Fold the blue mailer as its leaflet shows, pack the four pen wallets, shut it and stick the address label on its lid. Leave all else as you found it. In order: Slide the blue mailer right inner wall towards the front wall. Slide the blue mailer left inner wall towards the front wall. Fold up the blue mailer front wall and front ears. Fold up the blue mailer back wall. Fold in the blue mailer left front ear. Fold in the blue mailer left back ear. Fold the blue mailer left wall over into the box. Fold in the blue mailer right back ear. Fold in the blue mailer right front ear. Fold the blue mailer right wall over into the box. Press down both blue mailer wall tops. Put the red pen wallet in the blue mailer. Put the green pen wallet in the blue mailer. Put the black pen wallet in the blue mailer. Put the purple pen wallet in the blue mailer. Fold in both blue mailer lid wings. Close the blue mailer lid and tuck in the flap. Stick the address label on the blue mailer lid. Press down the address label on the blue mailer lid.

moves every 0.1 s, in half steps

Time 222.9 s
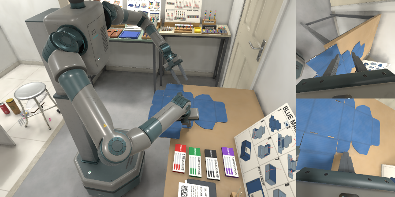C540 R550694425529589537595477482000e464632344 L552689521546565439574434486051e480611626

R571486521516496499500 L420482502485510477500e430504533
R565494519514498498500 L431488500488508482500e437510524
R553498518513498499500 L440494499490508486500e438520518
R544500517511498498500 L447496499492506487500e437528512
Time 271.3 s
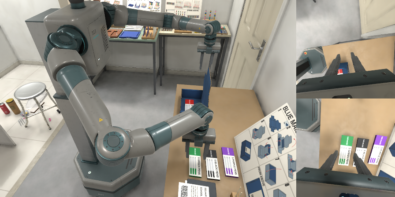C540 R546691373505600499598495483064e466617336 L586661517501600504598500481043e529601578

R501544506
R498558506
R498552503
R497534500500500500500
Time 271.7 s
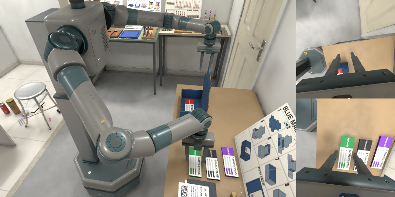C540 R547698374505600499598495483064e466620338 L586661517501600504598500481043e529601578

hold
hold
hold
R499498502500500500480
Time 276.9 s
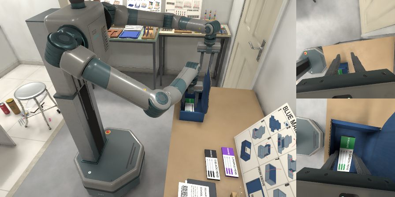C540 R556698466505600499598495482061e501629398 L586661517501600504598500481043e529601578

R481398444e501468440
R476412427
R473438407
R473460390
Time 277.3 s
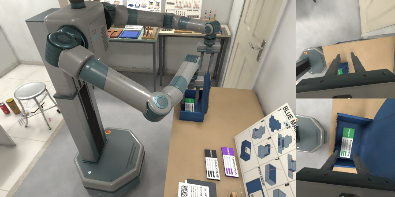C540 R553681455506600499598494482061e501624386 L586661517501600504598500481043e529601578

R469480378
R468492369
R467498366
R469500365
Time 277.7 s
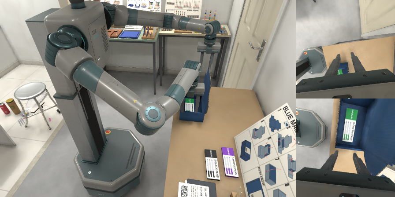C540 R548679433506600499598494482061e493622367 L586661517501600504598500481043e529601578

R473502365e434492406
R483506368
R498512371
R516518374500498500500
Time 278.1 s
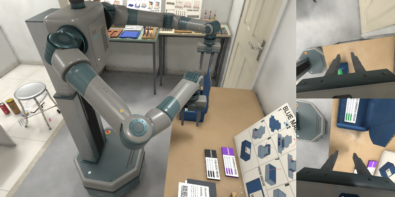C540 R546680410505600499598495482061e481620351 L586661517501600504598500481043e529601578

R535522378
R550526381500498500504
R561530384
R564532386498498499505
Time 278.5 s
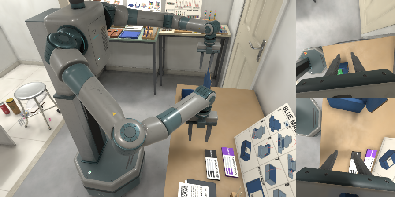C540 R554685389505600500598495483065e477617345 L586661517501600504598500481043e529601578

R566532387
R564530393498498499503
R543520425
R522510462
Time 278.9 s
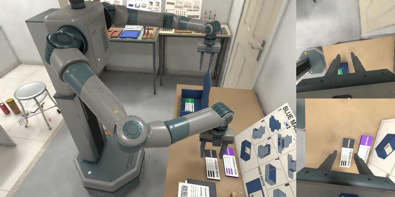C540 R564690371504600500599496484071e480616347 L586661517501600504598500481043e529601578

hold
hold
hold
hold
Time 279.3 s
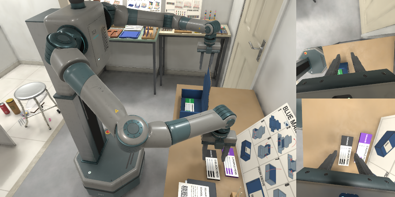C540 R565691370505600499599495484071e480616347 L586661517501600504598500481043e529601578

hold
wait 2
R498496503
hold
hold
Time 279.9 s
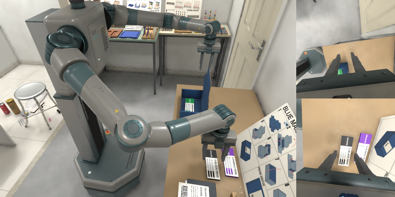C540 R565691370505600499599495484071e480616347 L586661517501600504598500481043e529601578

hold
R498522499
R498546499
R497558500
R497552500
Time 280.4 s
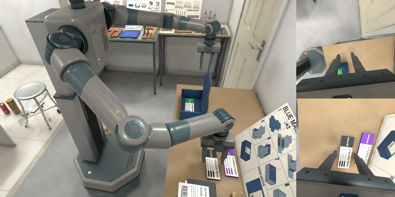C540 R565697370505600499599495484071e480618348 L586661517501600504598500481043e529601578

R497532500
hold
hold
hold
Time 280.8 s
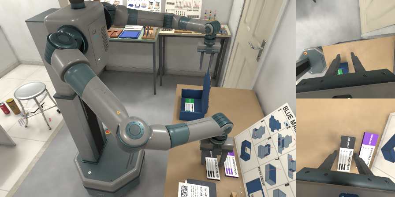C540 R565701370505600499599495484071e480620349 L586661517501600504598500481043e529601578

R497498500500498500473
hold
hold
hold
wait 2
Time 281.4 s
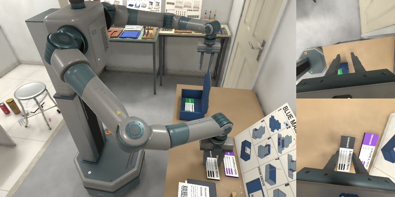C540 R565701370505600499599495485052e480620349 L586661517501600504598500481043e529601578

R493462510
R487428522500502500500
R472412546
R457426568500502500500
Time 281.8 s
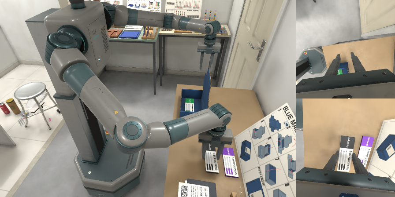C540 R563693373505600499599495484052e479617346 L586661517501600504598500481043e529601578

R443446590
R437460602502502501500e495514504
R434470613502502501500
R439474616
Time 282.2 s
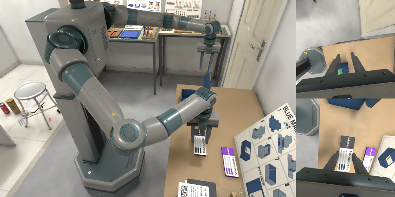C540 R552684392506600499598494483052e477618345 L586661517501600504598500481043e529601578

R449478621502502501500
R459480623
R475484625
R491488626
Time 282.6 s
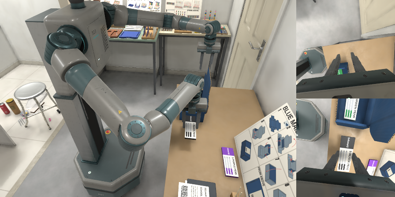C540 R546681413505600499598495482052e481621351 L586661517501600504598500481043e529601578

R506492629
R518496630
R522496631
R525498631
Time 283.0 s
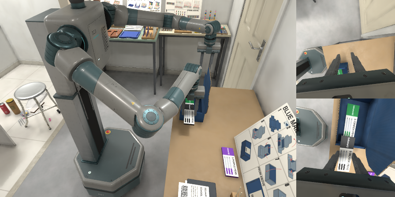C540 R548681435505600499598495482052e492623367 L586661517501600504598500481043e529601578

R527496632
R527496632
R527496632e547502620
R523498622e540502617
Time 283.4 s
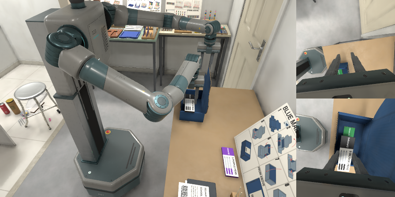C540 R553681458504600499598495482052e501623387 L586661517501600504598500481043e529601578

R516498585
R509498543
hold
hold
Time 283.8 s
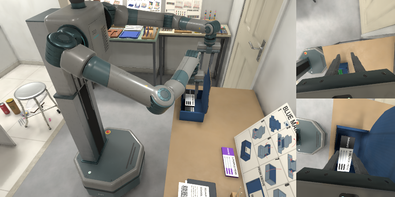C540 R555681467505600499598495482052e504623397 L586661517501600504598500481043e529601578

hold
hold
hold
R497496498
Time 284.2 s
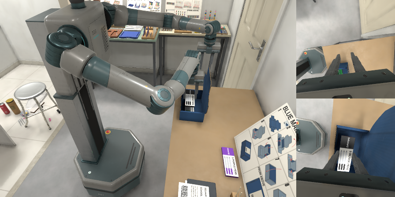C540 R555681467505600499598495482052e504623397 L586661517501600504598500481043e529601578

R495496497500502500500
hold
R497498498
hold
hold
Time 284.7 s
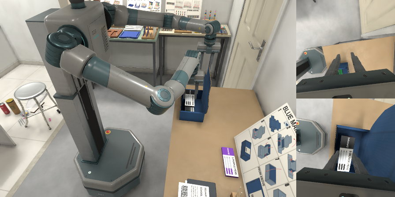C540 R555680466505600499598495481052e504623397 L586661517501600504598500481043e529601578

R501538498
R507574497
R505586496
R504564498
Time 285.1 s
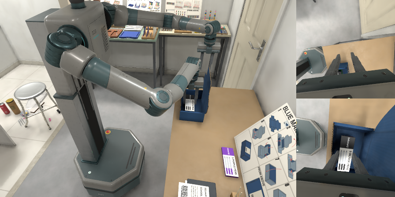C540 R556692466504600499598495481052e503627398 L586661517501600504598500481043e529601578

R500534500
R497514500501500498514
R497502498500500500509
hold
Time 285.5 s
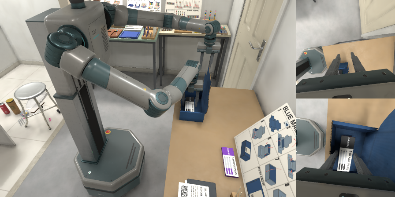C540 R556695466505600499598495481061e502629398 L586661517501600504598500481043e529601578

hold
hold
hold
R491460481
R485426460
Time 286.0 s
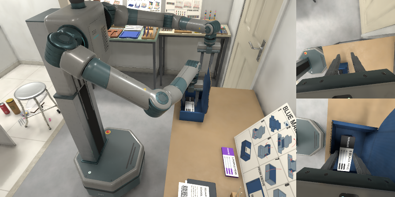C540 R556694466505600499598495482061e502628398 L586661517501600504598500481043e529601578

R479410436
R474424420e487476425
R472448401500500500500e475486414
R470470388e462494405
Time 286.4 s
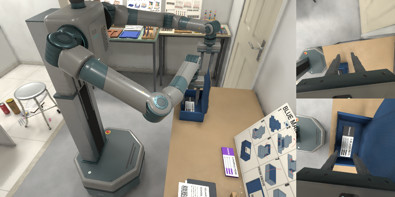C540 R552680453506600499598494482061e500624384 L586661517501600504598500481043e529601578

R469486375
R468494369
R467498366
R469500368
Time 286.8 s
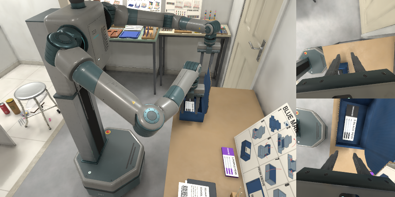C540 R548679434506600499598494482061e491622365 L586661517501600504598500481043e529601578

R478502372
R494506378
R515510386
R537514393
